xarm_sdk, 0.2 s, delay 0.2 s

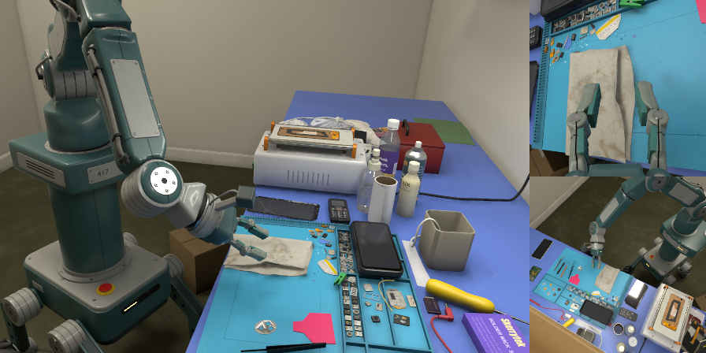R 645 -105 78, 53 61 -58, 44 -79 -43, 29. Base. Camera 962 -593 474, -49 76 -43, 83 55 4
arm.set_servo_cartesian([645.0, -104.9, 77.6, -143.6, -43.6, 2.0])
arm.set_gripper_position(346)
base.move(0.0, 0.0, 0.0)

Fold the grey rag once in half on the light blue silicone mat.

arm.set_servo_cartesian([612.0, -81.4, 134.6, -164.2, -48.4, 17.0])
arm.set_gripper_position(850)
base.move(0.0, -0.1, 0.0)
